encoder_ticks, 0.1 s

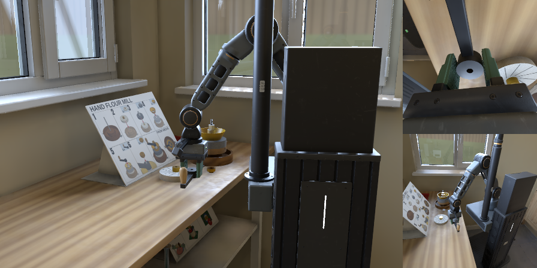R joints -93 27 121 -1 33 -79, 38 383 838, 1 -1 -100, 12 99 -1, 38. Torso joints 463. Base. Camera -1286 192 1274, 97 12 -22, 12 -99 0
986,2352,3421,2041,2424,1149,38,463,0,0,2048

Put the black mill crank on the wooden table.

976,2401,3421,2045,2368,1148,28,463,0,0,2048
